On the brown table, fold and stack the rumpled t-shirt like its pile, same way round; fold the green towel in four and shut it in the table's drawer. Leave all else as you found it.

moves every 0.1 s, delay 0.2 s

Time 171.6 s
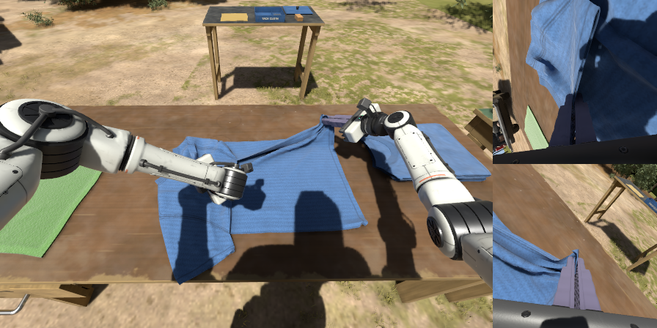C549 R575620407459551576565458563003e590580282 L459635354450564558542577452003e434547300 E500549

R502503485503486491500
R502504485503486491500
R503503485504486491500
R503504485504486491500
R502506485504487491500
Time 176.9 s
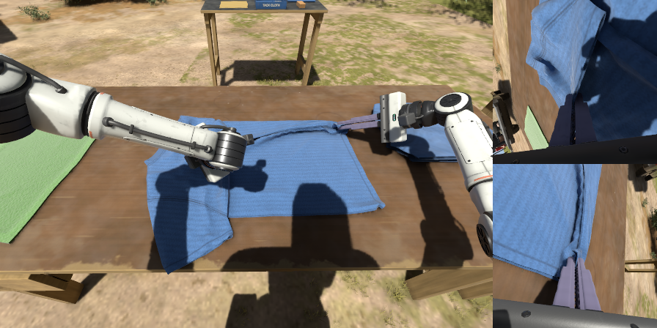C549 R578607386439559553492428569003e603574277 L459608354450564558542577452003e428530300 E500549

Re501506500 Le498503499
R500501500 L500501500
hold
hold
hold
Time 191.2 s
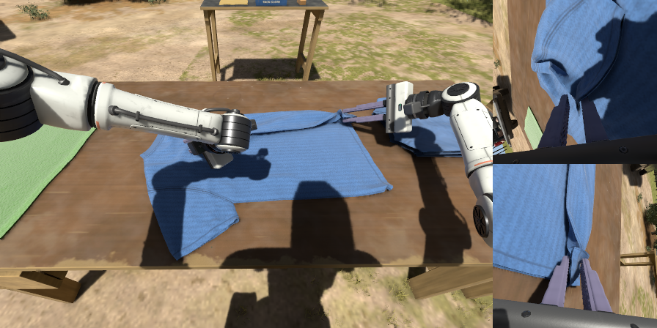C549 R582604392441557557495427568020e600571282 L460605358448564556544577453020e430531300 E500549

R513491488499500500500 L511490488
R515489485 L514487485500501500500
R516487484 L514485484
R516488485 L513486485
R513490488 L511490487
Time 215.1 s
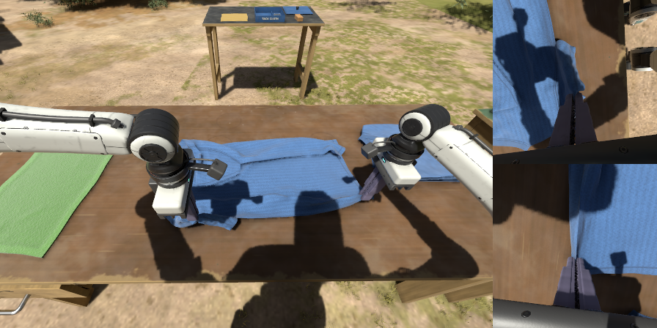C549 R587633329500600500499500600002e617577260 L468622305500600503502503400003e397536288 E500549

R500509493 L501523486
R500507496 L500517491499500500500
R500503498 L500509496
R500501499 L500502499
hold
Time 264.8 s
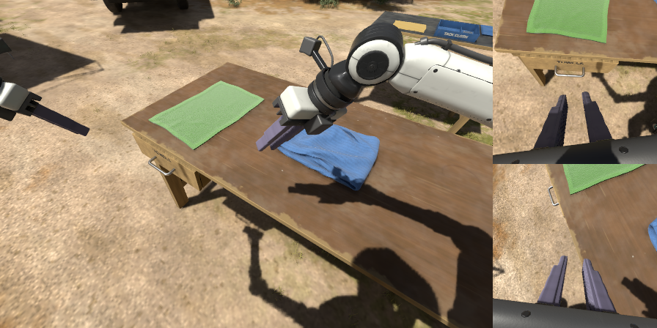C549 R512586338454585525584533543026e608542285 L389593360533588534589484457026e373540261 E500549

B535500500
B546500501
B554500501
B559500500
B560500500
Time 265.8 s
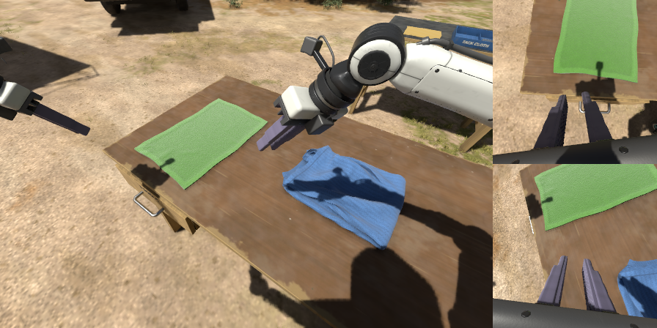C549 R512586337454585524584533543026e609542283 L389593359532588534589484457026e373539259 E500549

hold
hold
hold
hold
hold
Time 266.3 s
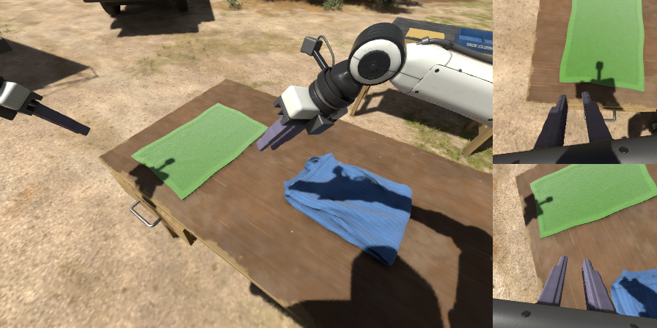C549 R512586337454585525584533543026e609542286 L389593360532588534589484457026e373540262 E500549

hold
hold
E497499
E480497
E455493
E436489
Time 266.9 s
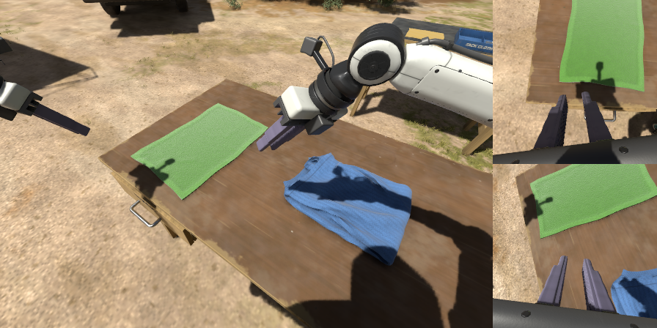C549 R510586338453585523583533545026e607542288 L386593357532588535590484459026e372540259 E499548

E437489
E457493
hold
hold
hold
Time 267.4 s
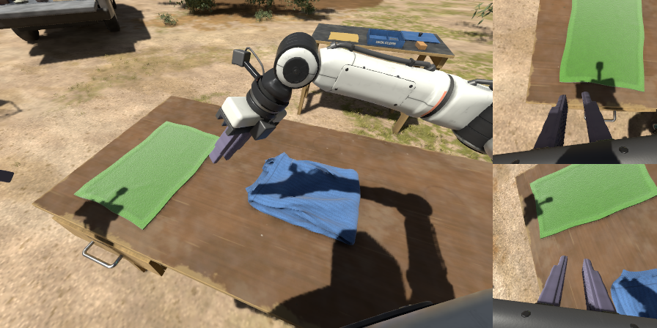C546 R481587336449585510568533565026e588543313 L357594322522588542597484483026e369541224 E484546

hold
hold
hold
R503500503501499498540 L511501502500501500540
R507501506502497496540 L523501505499501500540
R511501509504495494540 L535502509498502501540
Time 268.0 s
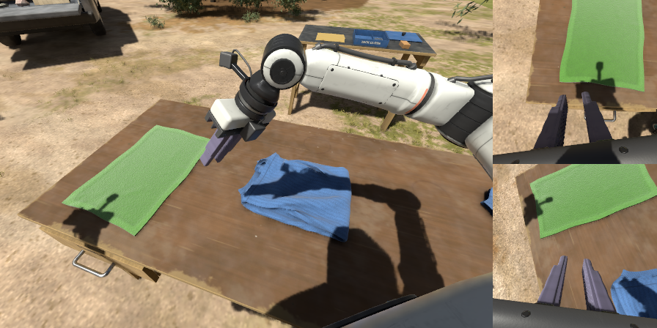C546 R480587336449586510567532567026e587543314 L357594320521588542597484484026e369541222 E483546

R514502512505494492540 L544502511498503501540
R516502514505494491540 L548503511499503500527
R516502514505493491531 L548503511499503500500
R516502514505493491500 L548503511498503500500e504499516
R515503514505493491500 L549504512498503500500e505497518
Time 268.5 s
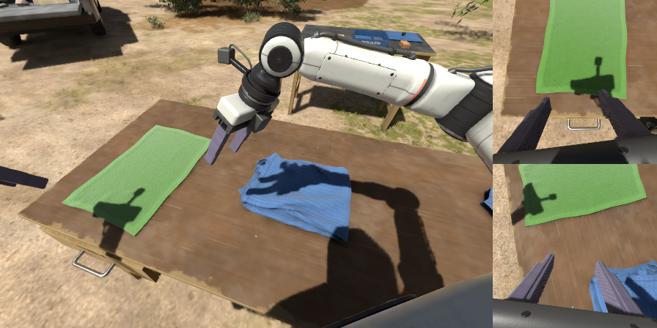C546 R488588342461591512562516576082e586540315 L381596326522590539597485480082e370542225 E483546

R515503514506493491500 L549504511498504500500
R515503514506493491500 L548504510498504501500
R515503514506493490500 L548504511498503501500
R516503515506493490500 L549505511498503500500
R516504515506492490500 L548505510498504500500e513500526
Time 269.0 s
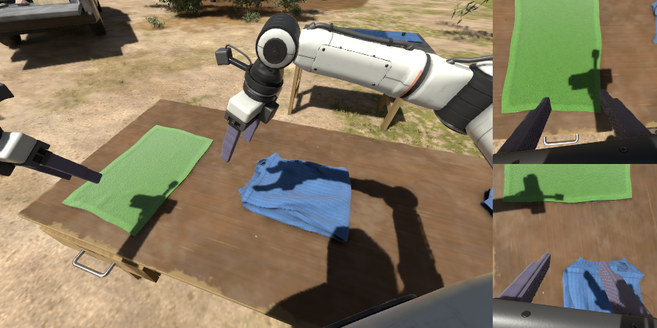C546 R497590351477596518551496586082e583537315 L410598333523592533596485475082e374542237 E483546

R516504516506492489500 L548505509498504500500e515499527
R515504516507492488500 L548505510498504501500e518500529
R514504517507491488500 L548507509498504501500e520501529
R514505518507491488500 L546507508498504500500e522501529
R513505517507491489500 L544507507498504500500e522501526
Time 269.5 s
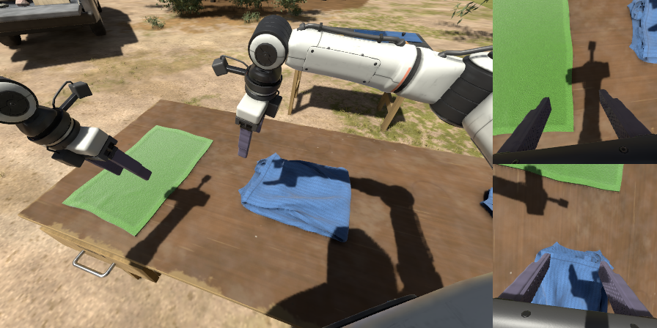C546 R505592359493596527535477591082e581534316 L435601337524593528594486469082e383542252 E483546

R512505515504489490500 L539507506498503501500
R510505513501487491500 L535506505
R508506512498486491500 L532506505499499500500
R507507511497485492500 L531507504
R508508510497485493500 L530507504499499500500
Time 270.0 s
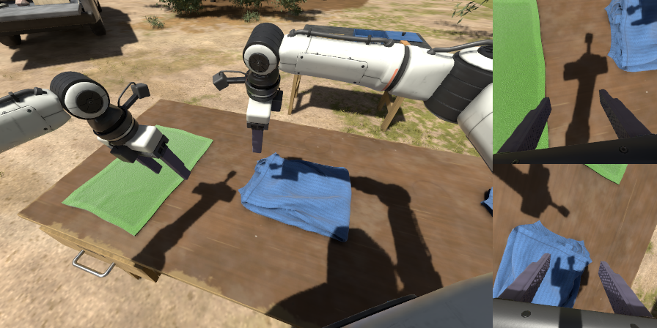C546 R511595368504595531505469595082e577533317 L458605341523594523593485466082e395543265 E483546

R508509510496486493500e494497501 L530507504498499500500
R507509510496485492500e490497502 L529508504
R507509511497485492500 L528508504499499500500e521499513
R507511510497485492500 L527508504
R508512510497485493500 L527507504499499500500
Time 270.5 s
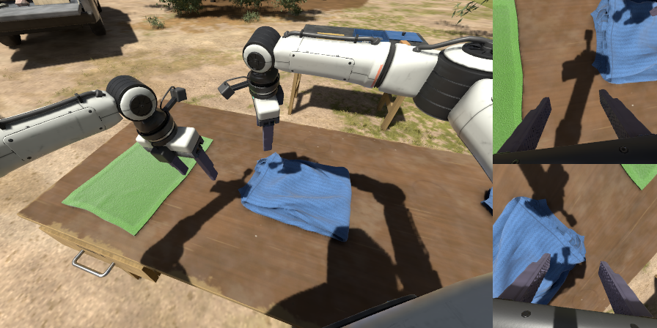C546 R515599373510596526477477594082e574533318 L472609343523595521594485468082e407544273 E483546

R507512510496485493500 L526509503499499500500
R506512510496486492500 L524509503499499501500
R506513510497486492500 L523509503499499501500
R506514510497485492500 L522509502499499500500
R506514509496485493500 L521509502499498500500
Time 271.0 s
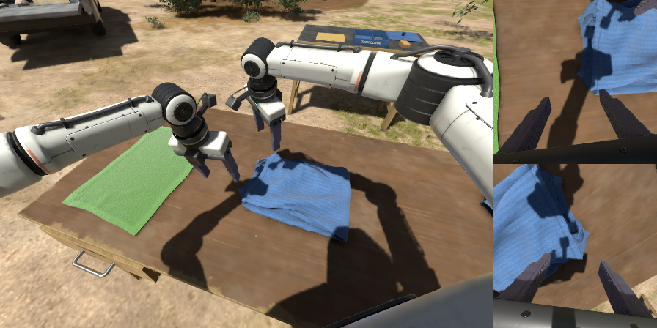C546 R519607379517596523449489585082e568536319 L486614345521596519594485470082e419546278 E483546

R506514509497485493500 L520510502
R505515509497485492500 L519510501499499500500
R505516509497485492500 L517510500499499500500
R504515509497485492500 L515510500499499500500
R504515508496486493500 L513510499499499500500
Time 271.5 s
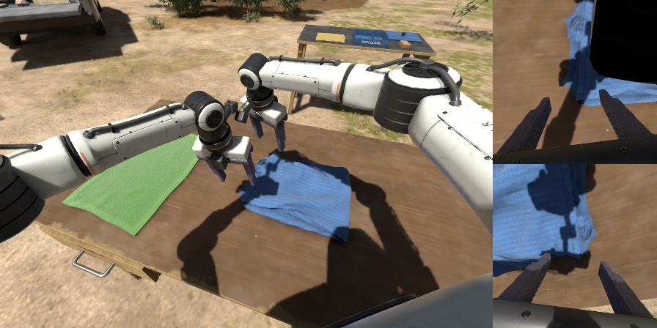C546 R522616384526594522424506565082e560540319 L498620346521596518595485473082e430549281 E483546

R503513506497489494500 L510508499
R502509505499492496500 L506506500
R501504502499495498500 L503503500500500500500
R501501501
hold
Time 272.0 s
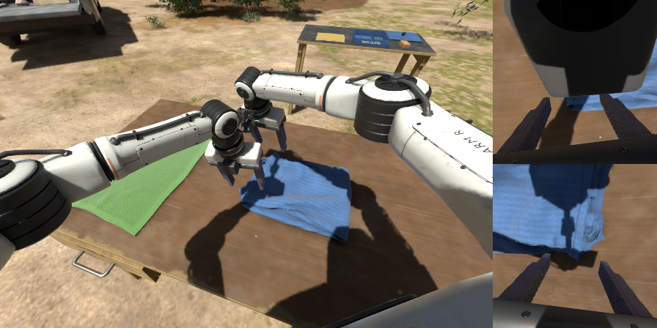C546 R524621387530593522415515551082e555543319 L502623345520596517595485474082e435551281 E483546

hold
R500506501 L501505500
R502513502501500500500 L502511500499499501500
R502521503 L503518501e510505500
R503526504501500501500 L504523502500500501500e511507499
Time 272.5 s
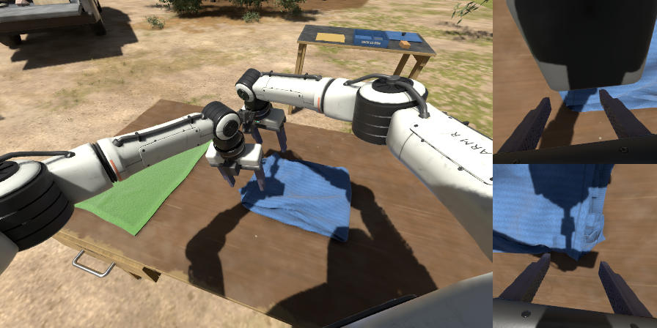C546 R524625387530593523415514551082e554545318 L502627345519597516596485475082e436552281 E483546

R503528504 L504525502
R504527504 L503524501
R502522503 L503519501500499501500
R501515502 L502513501
R501508501 L502506501
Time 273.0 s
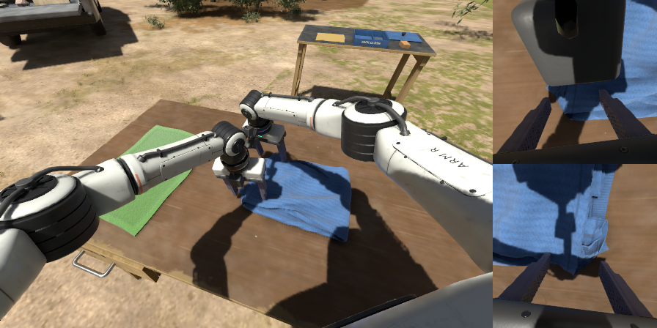C546 R525639389529593523415514551082e550553317 L505639346518597516596486475082e443558280 E483546

R500502501501500501500 L500502500
hold
L500500500
hold
hold
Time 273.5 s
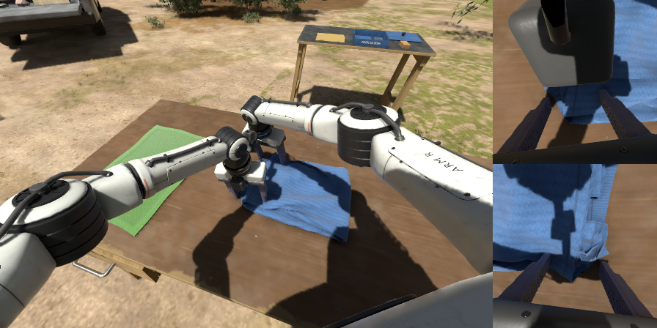C546 R526640389528593524415513551083e550554317 L505640346518597516596486476082e444559280 E483546

hold
L501501500
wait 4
R501502500 L500501500
R501503501 L500503500
R501504501 L501504500
R501505501 L501504501
R501505501 L500504501
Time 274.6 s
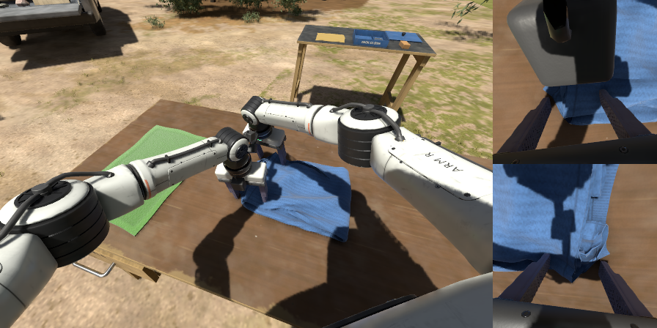C546 R526640390528593524415513551082e550555316 L505641346518597516596486476082e445559280 E483546

R501505501 L500505501
hold
hold
R501505502
hold
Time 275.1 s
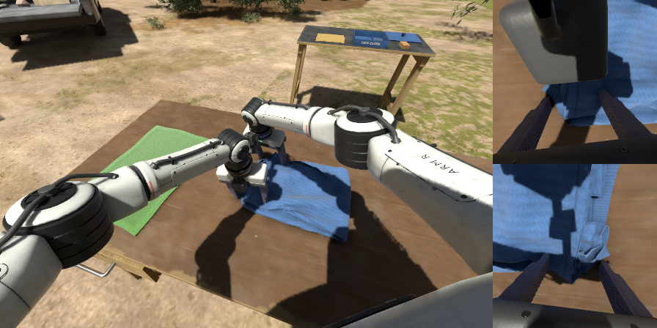C546 R526641390528593524415513551082e549555317 L505641347517597516596487476082e446559280 E483546

hold
R501505501
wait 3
R501505501500500500478 L500504501500501499478
hold
hold
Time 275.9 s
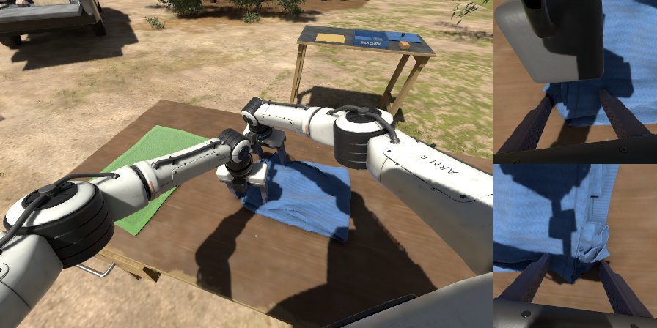C546 R526641390529593524415513552082e549556317 L505641347517597517596488475081e446559280 E483546

hold
R498505501500499502497 L502504501
hold
R498506502
hold
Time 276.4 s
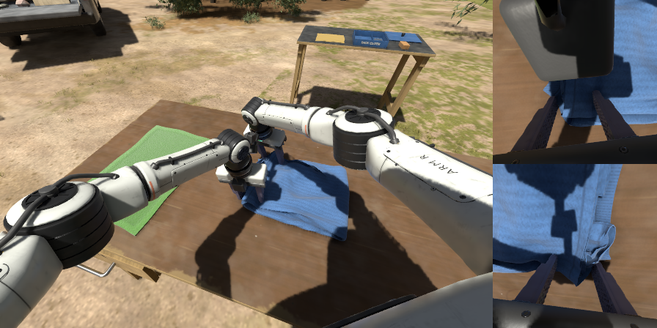C546 R527641390529593523415514551059e549556317 L505642347517597516596488475060e446560280 E483546

R498506501 L502505501
hold
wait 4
R499507501500500501490 L502504501500500498490
R499506501500500501490 L502505501500500498490
R498506501501500501490 L502505501500500499490
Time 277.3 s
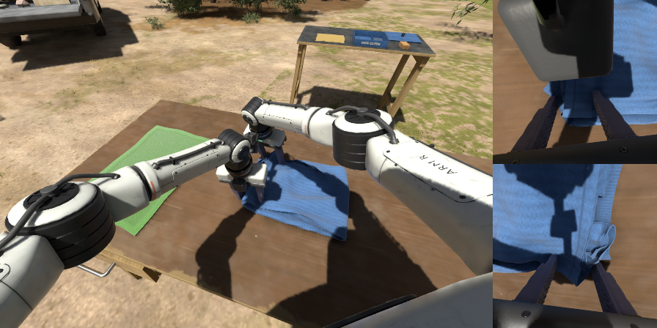C546 R527641390529593523415514551059e548556317 L505642347516597517596488475060e446560281 E483546

L503504500500500499490
R498507502500499502490 L503504500500501498490
L503504500499501498490
R498507501500500502497 L500505501499500499497
R498506500
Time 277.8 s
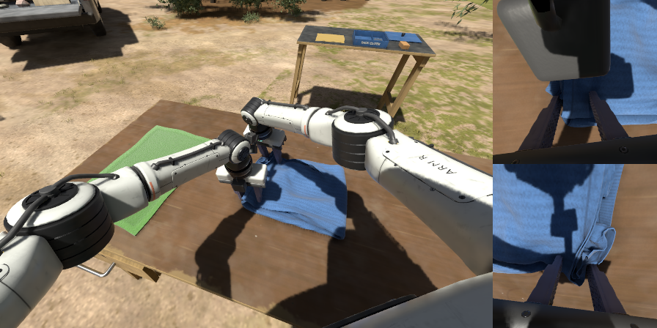C546 R527641391530593523415514551041e548556317 L505642347518597517596487475041e446560280 E483546

L499505501500500500500
hold
hold
L499506501
hold
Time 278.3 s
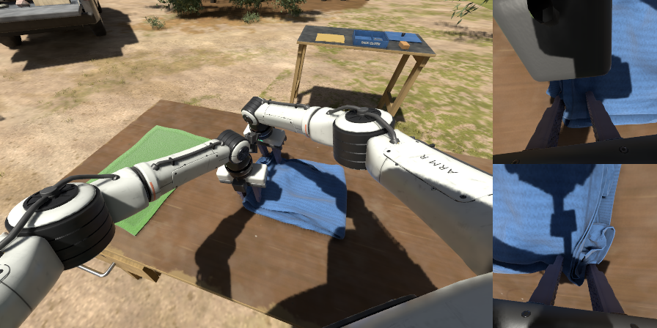C546 R527641390529593524415514551038e549556317 L505642347518597517596487475038e446560280 E483546

R498507501
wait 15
L499505501500500500490
R498507501499500499500 L499506501500500500490
R497508501497501496500 L499506501500500500490
R498508500497502496500
R499507499 L498505501499499500490
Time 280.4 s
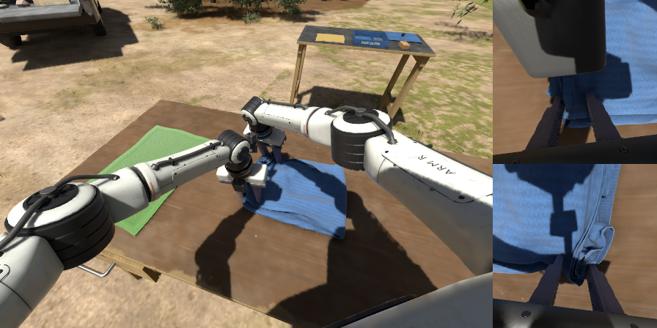C546 R527641391532592522416516552038e540557314 L506642347518597517596487475029e446560280 E483546

hold
L498506501500500501500
hold
hold
L497506500
